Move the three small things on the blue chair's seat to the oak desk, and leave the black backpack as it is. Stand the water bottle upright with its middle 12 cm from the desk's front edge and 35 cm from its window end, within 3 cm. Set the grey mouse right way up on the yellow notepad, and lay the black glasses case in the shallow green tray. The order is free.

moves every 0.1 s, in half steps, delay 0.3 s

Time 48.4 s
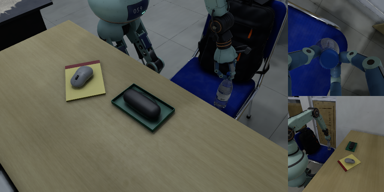C547 R585687453524594478432500427025t500463646i511506645m490505645e536554500

Rt500513497m514492492
Rt500513496i490490493
Rt500510498i500494499m506494496
hold
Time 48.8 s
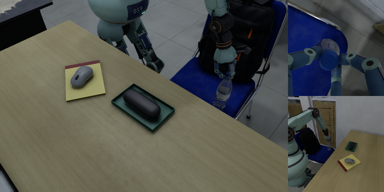C547 R585687453524594478432500427019t500466646i506506643m492506644e536554500

R500498500t500510497
Ri498493498m506493495
hold
hold
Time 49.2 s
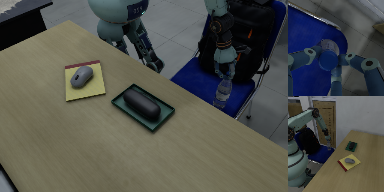C547 R585687453524594477432500427019t500465646i507506644m492505644e536554500

hold
R500480500
R500460500
R499440498t500512496i497492497m507492494
R495428497500502500500t500513496i496491496m509491493
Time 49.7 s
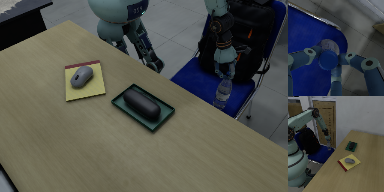C547 R585687453524594477432500427019t500465646i507505644m492505644e536554500

R493414490501506497500t500515495i494490495m510490492
R486408483501508497500m511489491
R479404473502510499500
R473404467502510499500t500516495
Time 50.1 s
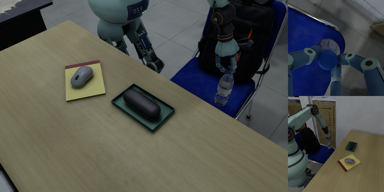C547 R584676453524594477432500427019t500465646i507505644m492505645e534545501

R467404456500512500500
R462410451500512500500t500515495i496490496
R459412450500512500500
R460412447500512500500
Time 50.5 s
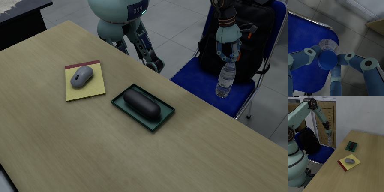C547 R580656448524594476427502432019t500465646i506505644m492504644e527530503

R460416447501512502500
R458416446500512500500
R456418447500510500500t500516495i496491496m510490492
R455420445500510500500
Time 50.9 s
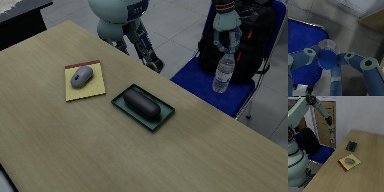C547 R572637437522594474421501439019t500465646i507504644m492504644e518520504

R454422439498512501500
R451428436498512501500
R447432433498512501500i497491496m509489492
R445438431498512501500
